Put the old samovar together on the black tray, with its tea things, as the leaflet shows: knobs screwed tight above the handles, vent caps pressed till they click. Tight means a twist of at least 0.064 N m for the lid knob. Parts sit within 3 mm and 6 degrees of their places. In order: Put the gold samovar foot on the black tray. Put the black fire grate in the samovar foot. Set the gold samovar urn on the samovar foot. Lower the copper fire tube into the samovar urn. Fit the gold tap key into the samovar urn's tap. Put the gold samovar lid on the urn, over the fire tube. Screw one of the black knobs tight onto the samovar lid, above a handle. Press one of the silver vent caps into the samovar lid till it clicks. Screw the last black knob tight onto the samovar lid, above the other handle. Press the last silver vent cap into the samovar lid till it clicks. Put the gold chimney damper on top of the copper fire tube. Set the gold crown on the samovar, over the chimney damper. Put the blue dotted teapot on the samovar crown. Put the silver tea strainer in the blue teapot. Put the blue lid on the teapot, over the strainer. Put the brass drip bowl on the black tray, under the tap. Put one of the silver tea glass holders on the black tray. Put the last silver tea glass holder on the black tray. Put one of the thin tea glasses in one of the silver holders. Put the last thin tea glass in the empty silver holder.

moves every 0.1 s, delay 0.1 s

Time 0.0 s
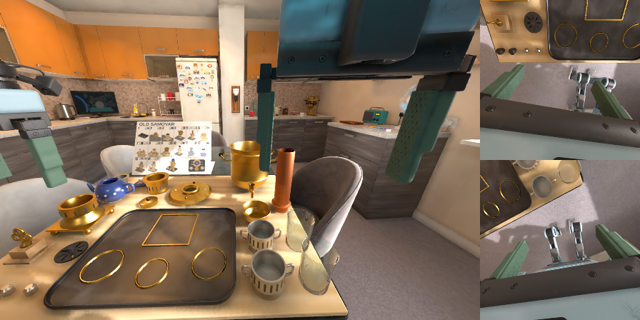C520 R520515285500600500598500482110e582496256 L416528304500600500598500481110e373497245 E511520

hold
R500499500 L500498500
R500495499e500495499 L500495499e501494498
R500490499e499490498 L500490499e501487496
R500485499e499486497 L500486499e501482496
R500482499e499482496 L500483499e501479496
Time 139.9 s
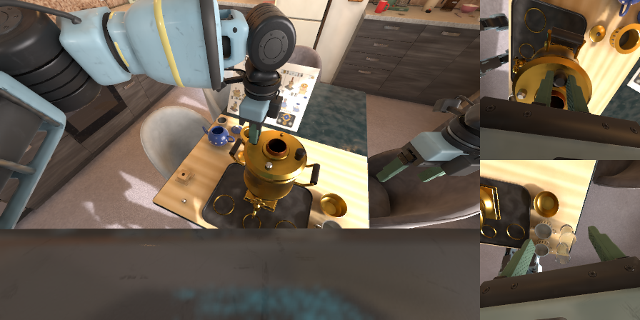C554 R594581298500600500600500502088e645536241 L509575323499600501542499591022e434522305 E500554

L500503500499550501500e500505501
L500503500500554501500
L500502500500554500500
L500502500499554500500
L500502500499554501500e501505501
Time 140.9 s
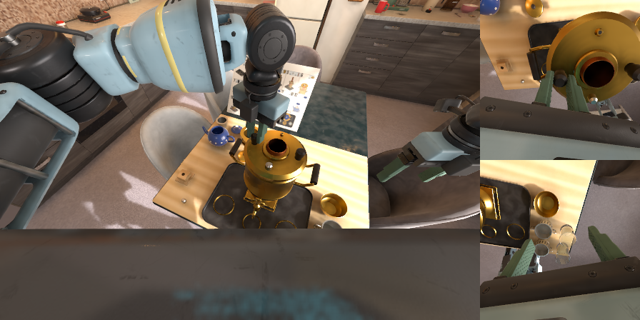C554 R594581298500600500600500502088e645536241 L509575323499600501567501426022e434527306 E500554

L499502500500554500500
L500502500499554500500e501504501
L499502500499554501500
L499502500500554501500
L499502500500554501500e500502500
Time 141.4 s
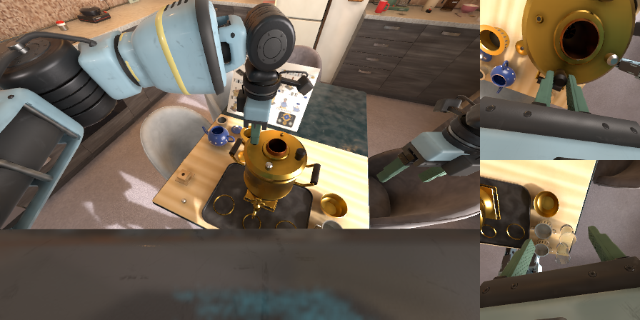C554 R594581298500600500600500502088e645536241 L509575323499600501471500404022e434530306 E500554

L500502500500554501500
L500502500500554500500
L500502500499554500500
L500502500500553501500e500502500
L500502500500554501500
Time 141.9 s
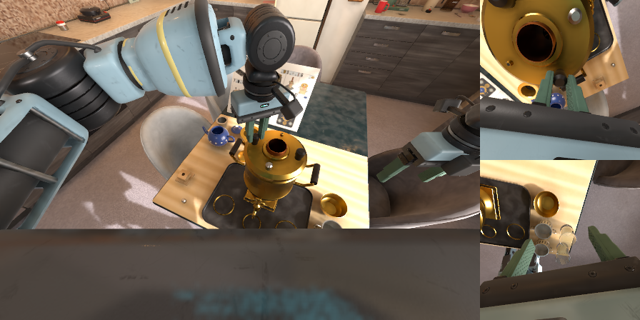C554 R594581298500600500600500502088e645536241 L509575323499600501403500474022e434532306 E500554

L500501500500554501500
L500501500499554500500e500502500
L500501500499554500500
L500501500500553500500
L500501500500541500500
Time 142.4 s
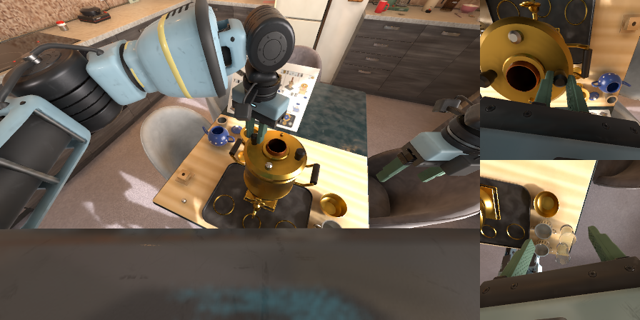C554 R594581298500600500600500502088e645536241 L509575323499600501428499569022e435533306 E500554

L500501500500519500500
L500501500500505500500
hold
hold
L500501500500500500509
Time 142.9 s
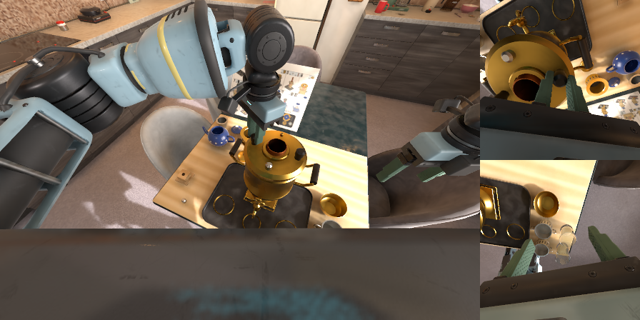C554 R594581298500600500600500502088e645536241 L509575323499600501450499586022e434534307 E500554

hold
hold
L500500500500499500500
L500500500500495500500
L500499500500488500500
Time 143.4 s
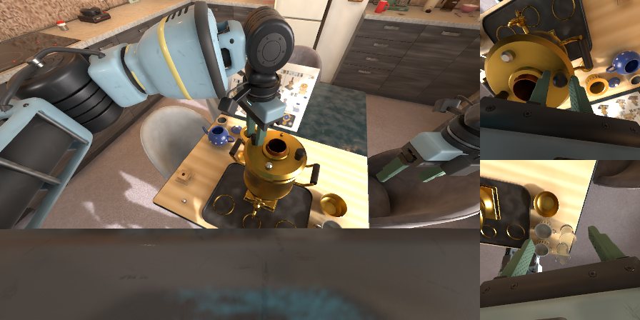C554 R594581298500600500600500502088e645536241 L509576323499600501449499586031e434534306 E500554

L500498500500475500500e500495500
L500499500500460500500
L500500500500450500500
L500500500500447500500e500496500
L500500500500447500500
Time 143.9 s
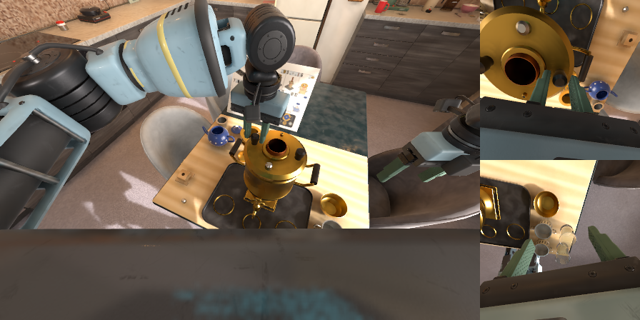C554 R594581298500600500600500502088e645536241 L509575323499600501406499535031e435533306 E500554

L500500500501446500500
L500500500501446500500
L500500500500446499500e499496499
L500500500500447499500
L500500500500447500500
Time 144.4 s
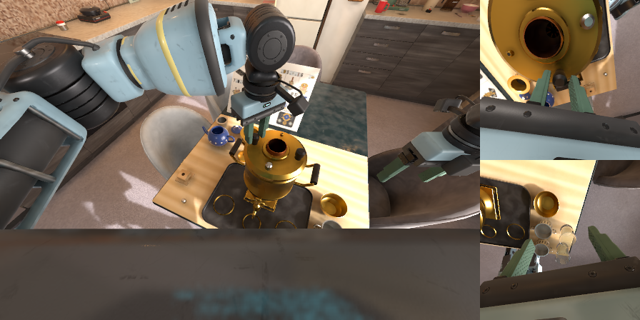C554 R594581298500600500600500502088e645537241 L509575323499600501421500438031e434531306 E500554

L500501500500446500500e500496500
L500500500501446500500
L500499500501447500500
L500500500500447500500e500496499
L500500500500447499500
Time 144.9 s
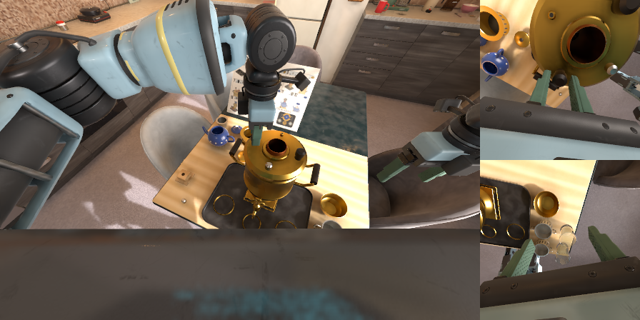C554 R594581298500600500600500502088e645536241 L509575323499600501511501401031e434529306 E500554

L500500500500446499500
L500500500500446499500e500496500
L500500500500447500500
L500500500500447500500e500493499
L500500500501447500500
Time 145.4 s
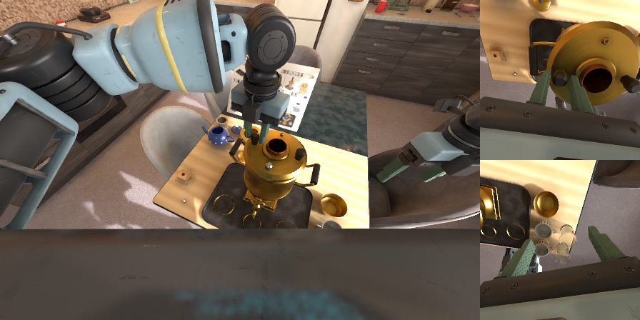C554 R594581298500600500600500502088e645536241 L509575323499600501591501458031e434527306 E500554

L500499500501446499500
L500500500500446499500e499494499
L499500500500447499500
L500500500500447500500
L500500500500446500500
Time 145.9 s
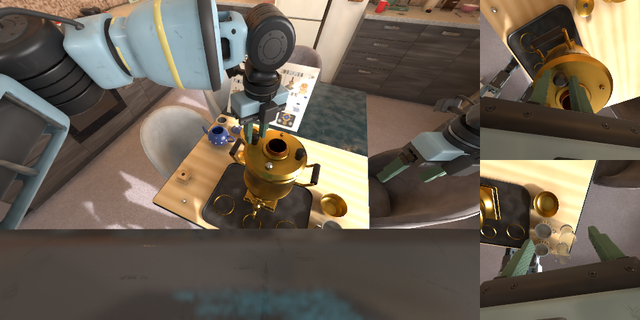C554 R594581298500600500600500502088e645536241 L509575323499600501583500555031e434523305 E500554

L500500500500447499500e499491498
L500500500501459499500
L500499500500480500500
hold
hold
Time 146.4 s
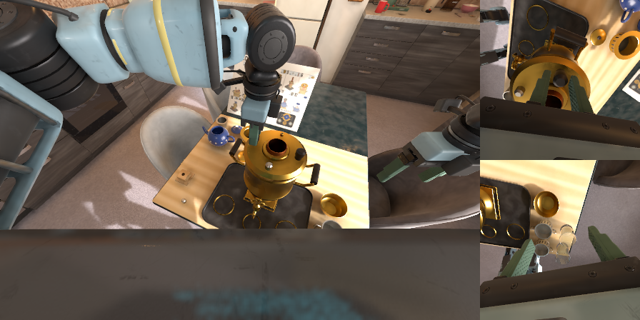C554 R594581298500600500600500502088e645536241 L509575323499600501529500596031e434521304 E500554

L500500500500501500497
hold
hold
L500501500500500500497
hold
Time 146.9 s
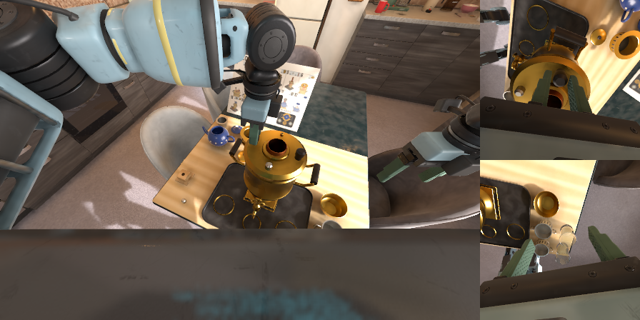C554 R594581298500600500600500502088e645536241 L509575323499600500530500595025e434521304 E500554

L500500501500500500497
hold
L500500500501500500497
hold
L500499500500500500500
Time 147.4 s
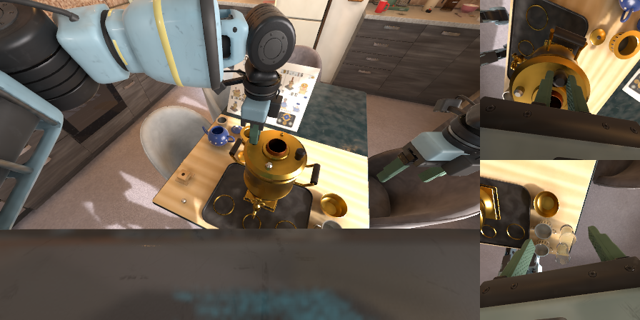C554 R594581298500600500600500502088e645536241 L509575323499600501530499595022e434521304 E500554

L500500500500504500500
L500501500500511500500
L500502499500525500500
L500502499499541501500
L500502500499550501500
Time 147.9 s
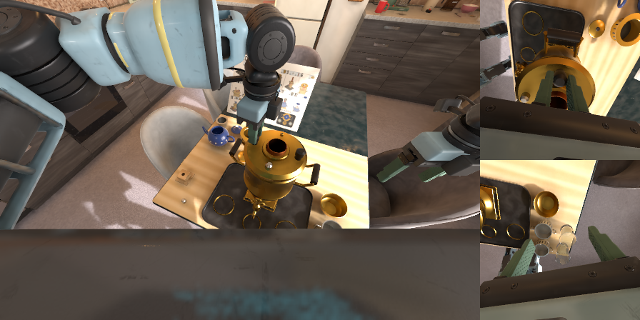C554 R594581298500600500600500502088e645536241 L509575323499600501555499584022e434522305 E500554

L500502500500553500500e500505501
L500502500500554500500
L500502500499554501500
L500502500499553501500
L500502500500553500500e500504501
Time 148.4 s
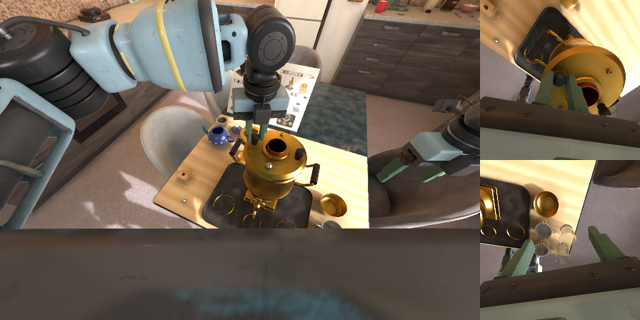C554 R594581298500600500600500502088e645536241 L509575323499600501600501498022e434526305 E500554

L500502500500554500500
L500502500499554501500
L500502500499553501500
L500502500500553500500e500503501
L500502500500554500500
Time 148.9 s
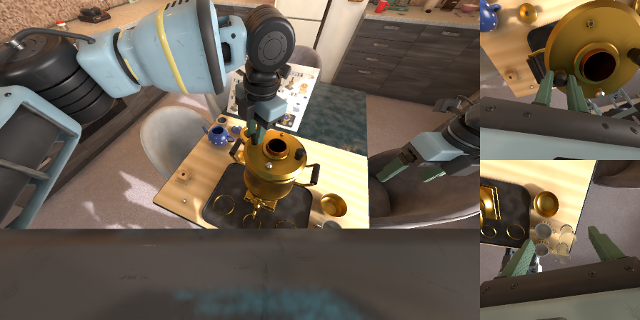C554 R594581298500600500600500502088e645536241 L509575323499600501551501414022e434528306 E500554

L500502500500554501500
L500502500500553501500
L500502500499553501500e500502500
L500502500499553501500
L500501500500554500500
